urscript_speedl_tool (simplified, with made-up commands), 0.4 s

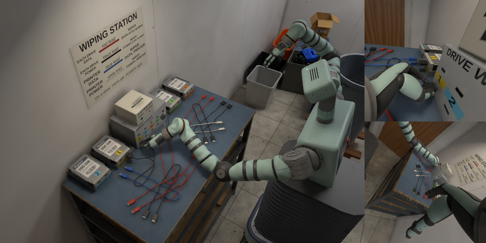R 480 898 1311, -9 98 15, -85 0 -53, 81, tips 13 -10 103, 18 89 104, 3 90 105. L -188 1093 923, -71 59 39, 44 -6 90, 7, tips 12 -25 104, 13 -53 105, 6 -38 53. Base. Camera 1132, 0 71 70, 100 0 0

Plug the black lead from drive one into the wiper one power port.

right: speedl(in_tool([0.000, -0.001, 0.000, 0.00, 0.00, 0.00]), a=5)
right: rq_move(0)
right: set_thumb([0.000, 0.000, 0.000])
right: set_index([0.000, 0.000, 0.000])
right: set_middle([0.000, 0.000, 0.000])
left: speedl(in_tool([0.006, 0.004, 0.011, 0.02, -0.01, -0.06]), a=5)
left: rq_move(255)
left: set_thumb([0.000, 0.000, 0.000])
left: set_index([0.000, 0.000, 0.000])
left: set_middle([0.000, 0.000, 0.000])
set_base([-0.001, 0.000, 0.002])
